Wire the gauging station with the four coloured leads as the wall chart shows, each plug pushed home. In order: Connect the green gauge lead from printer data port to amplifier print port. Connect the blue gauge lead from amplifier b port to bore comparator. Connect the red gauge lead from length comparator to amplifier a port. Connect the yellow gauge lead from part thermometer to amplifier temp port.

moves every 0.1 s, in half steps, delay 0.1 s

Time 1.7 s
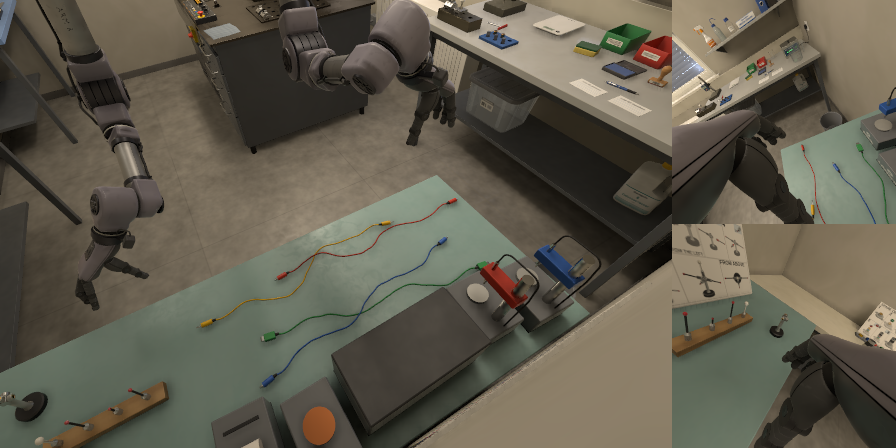C551 R367668343509599488421499438096t515488623i526605624m505606625r484606622l460602603e358598439 L549602396499599488423492436096t515512623i526395624m505394625r484394622l460398603e484584445

hold
Lm500502500
Lm500519499r501511501l500502501
Lm500544485r504542494l505524507
Lm500555462r505563467l511553495
Li500501500m500540457r503550448l512560467
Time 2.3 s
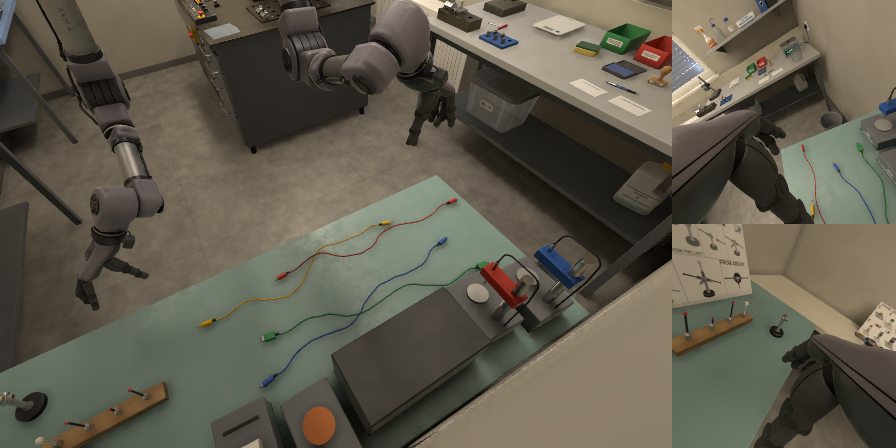C551 R367668343509599488422499438096t515488623i526605624m505606625r484606622l460602603e358598439 L549602396499599488423492436080t515512623i526395624m505440608r488439613l466427609e484584445

Lm500517470r501521458l507537454
Lr500503480l501509467
Li500499500m500501494r500501493l499498485
Lm500500495r500500495l500499494
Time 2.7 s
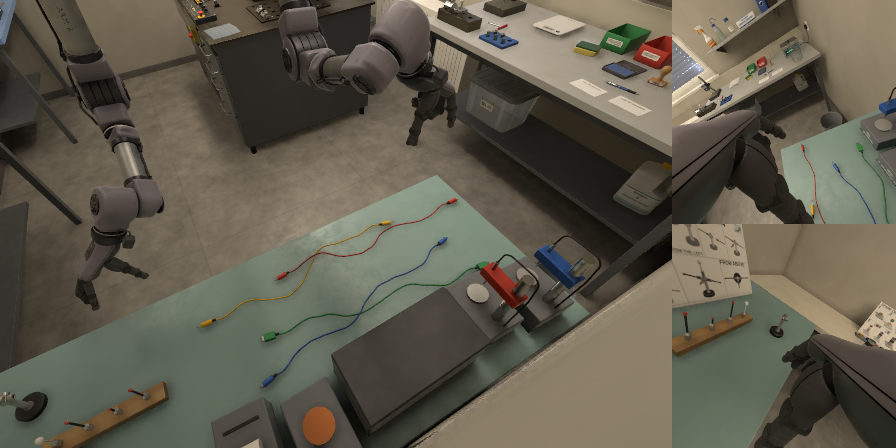C551 R367668343509599488422499438096t515488623i526605624m505606625r484606622l460602603e358598439 L549602396499599488423492436071t515512623i526395624m505457578r489461570l473462563e484584445

Rm500498500
Rm500481499r501490501l500498501
Rm500456485r504458494l505476507 Ll500500499
Rm500445462r505437467l511447495
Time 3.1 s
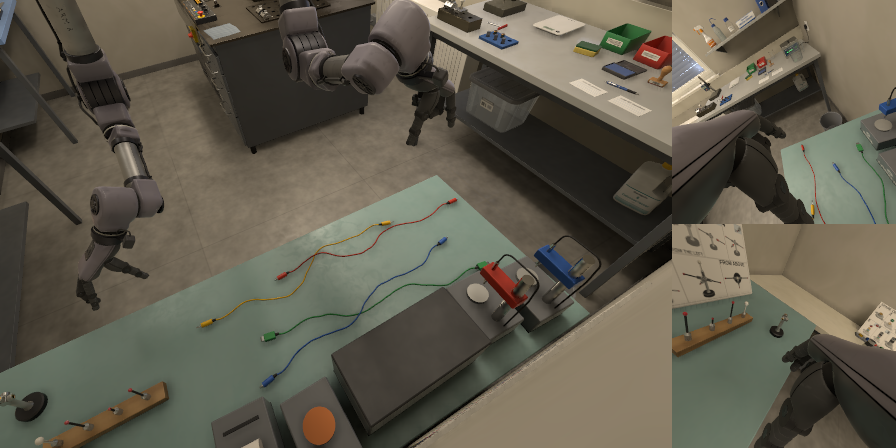C551 R367668343509599488422499438091t515488623i526605624m505583622r485589622l462595607e358598439 L549602396499599488423492436072t515512623i526395625m505457574r489460566l473462560e484584445

Ri500499500m500460457r503450447l512440467
Rm500483470r501479458l507463454
Rr500497480l501491467
Ri500501500m500499494r500499493l499502485
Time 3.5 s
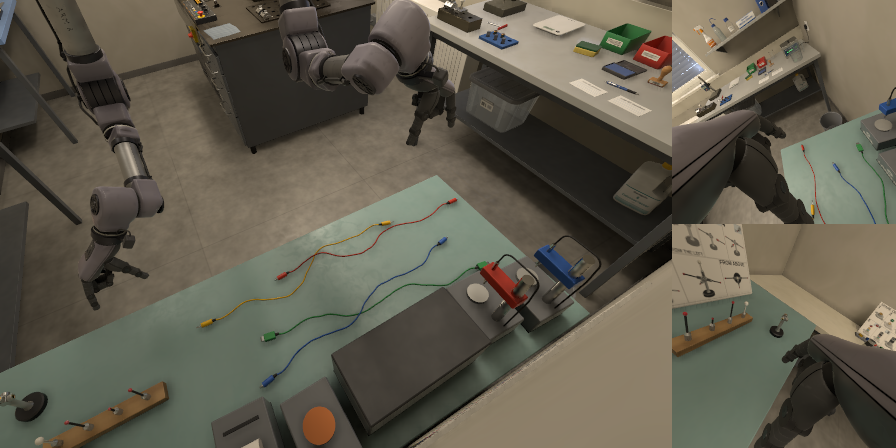C551 R367668343509599488421499438071t515488623i526604625m505543579r489540571l473537566e358598439 L549602396499599488423492436072t515512623i526395625m505457574r489460566l473462559e484584445

Ri500499501m500500495r500500495l500501494
R506498494501498503500t500503501i499492501 L500500496503504499500t500497501i500504501
R512496486500494507500t500507501i499488501 L504498489506512497500t500493501i499507501
R523490472502488513500t500510501i499488500l500500499 L508496477511522493500t500490501i499509501
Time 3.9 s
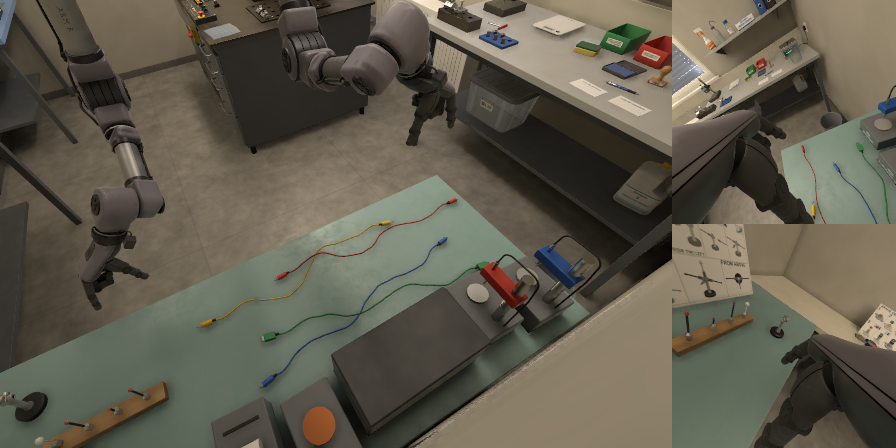C551 R368668342507599488423498436064t515491624i525596626m505543574r489540566l473538560e360598438 L550602395500600490421494439066t515509624i525399626m505457574r489460566l473462559e484584444

R536482458505482519500t500511500i499490495 L509496468519532488500t500489500i499510500
R546472448505478524500t500510498i499490491 L510494459522540485500t500490498i499510497
R551466447506478526500t500510493i499490487 L512492456525544484500t500490493i499510493
R554460446505476528500t500510489i499491489 L514490455525546484500t500490489i499509489
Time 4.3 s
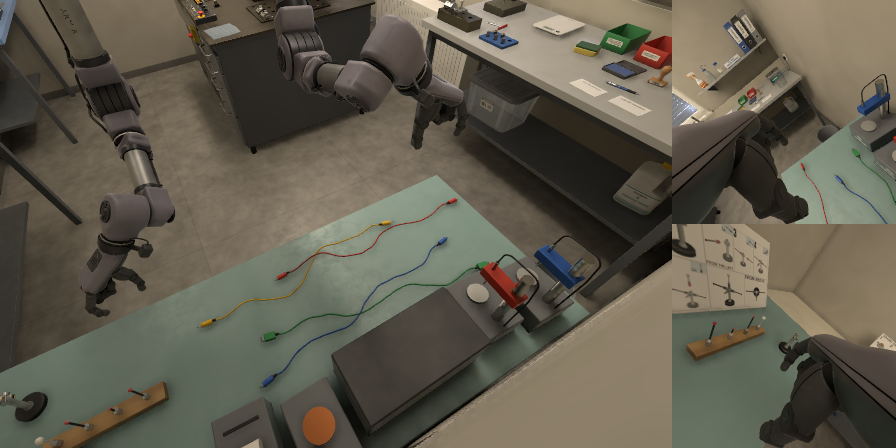C551 R376663332491599492435488425042t515506622i524581616m505543574r489540566l473538559e370598429 L553601388509599506407511465044t515494622i524414623m505457574r489460566l473462559e481581440

R558454443505476528500t500510486i499491493 L512490454525546484500t500490486i499509487
R559448446507476527500t500510490i499491497 L513490454525546484500t500490491i499509491
R559442446506476526500t500510495i499494499 L512486454525546484500t500490495i499509495
R560436447505474528500t500510499i499495500 L512484454526546483500t500493500i500504500
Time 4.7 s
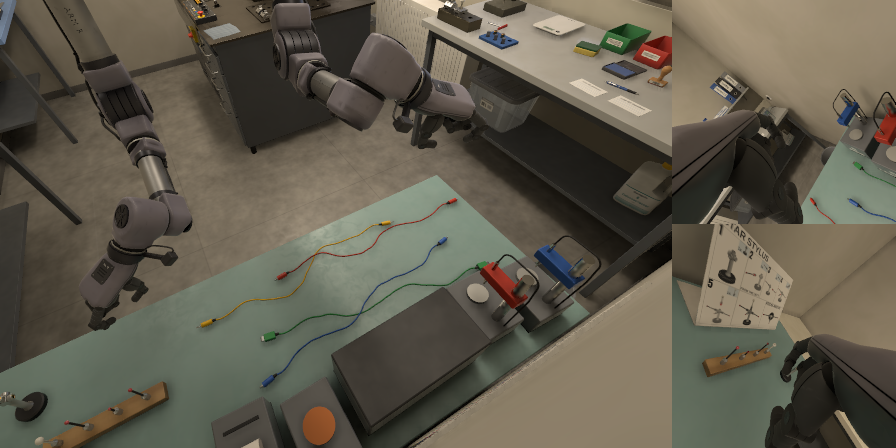C551 R388651320472596493453479414023t515519608i523570609m505543574r489540566l473538559e383596419 L556598378525595520403525502025t515481609i523426610m505457574r489460566l473462559e480579436

R562432448505474528500t500505499i499493498m500500499r500500499l500500499 L512484454524546482500t501493498i500507498m500500499r500500498l500500499
R563426451506476526500t500499500i500499500m500501500r500501500l500499500 L512484454523546483500t500500499i500501500m500499500r500499500l500501500
R560422451507478525500t500501500m500500501l500500501 L513482457524544486500t500498500i500503500m500500501l500500501
R558422455505478524500t500501500i500499500m500500501l500500501 L511482460521542487500i500502501m500500501r500500501l500500501
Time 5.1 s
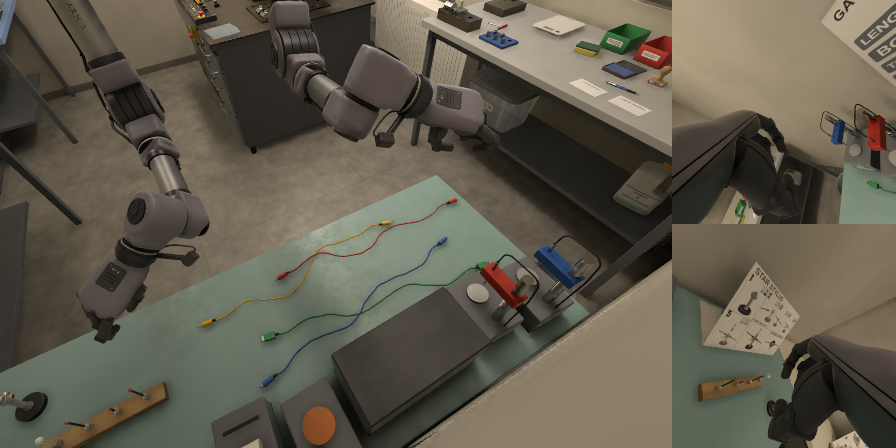C551 R401635309454588490475476406018t515523608i523567609m505544574r489540566l473537559e394591410 L560593368544586526414532540019t516477608i523430609m505456574r489460566l473463559e479578435

R557420457505478524500t501509497i499490496m500500497r500500498l500501498 L511482460521542487500t500498500i500504499m500500499l500499500
R558418459505478524500t500501500i500501500m500500499r500499500l500500499 L510482462521540487500t501489496i499512495m500500497r500500497l500500498
R557416461503480523500i500504502m500500501 L510480462520538486500t500499500i500499500m500501500r500500499l500500499
R557412461504480521500m500500502l500500501 L509482464520538486500i500496502m500500501r500500501l500500501
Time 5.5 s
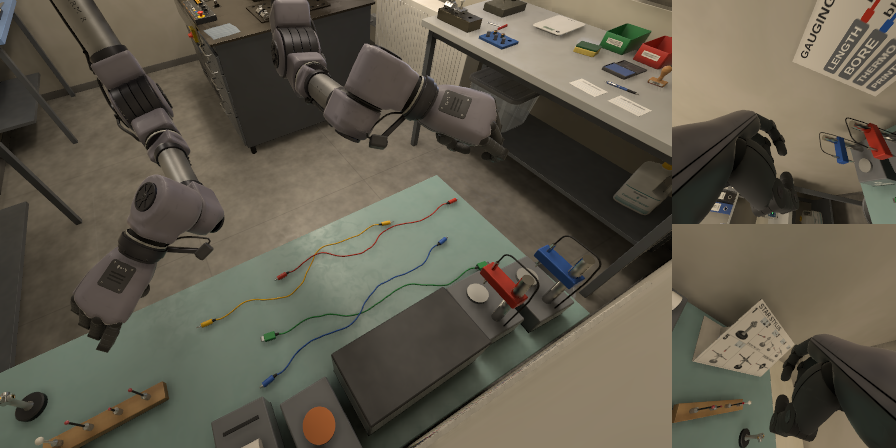C551 R413616299441579484494476403013t516527608i523566609m505544574r489540566l473538559e404584402 L562589360560576524433530568007t516470607i522439607m505457573r489460564l473462559e480577434

R556412463504480521500 L511480465519536488500l500500501
R555410465504482521500 L510480467519534490500r500500501
R553414468504482521500 L509480468518534489500t500501500
R550412469503482518500 L506482469518534489500
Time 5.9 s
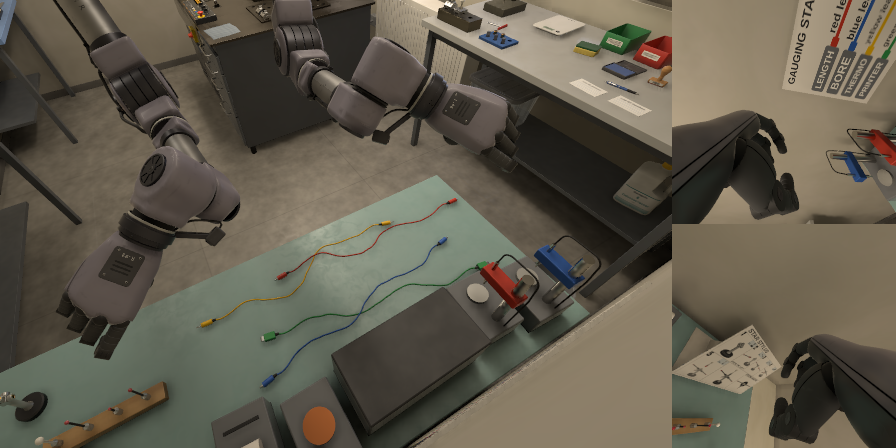C551 R425596291431569478512480403015t515525608i523567610m505544574r489540566l473538559e413574394 L565584352572567518457523587015t516474609i523432610m505456574r489460566l473462560e482575432

R545418473504484516500 L507480472515530490500
R536434477502488513500 L506484478511522493500
R527454485501492510500 L504490484509516496500
R516474493501494505500 L502496492506510497500
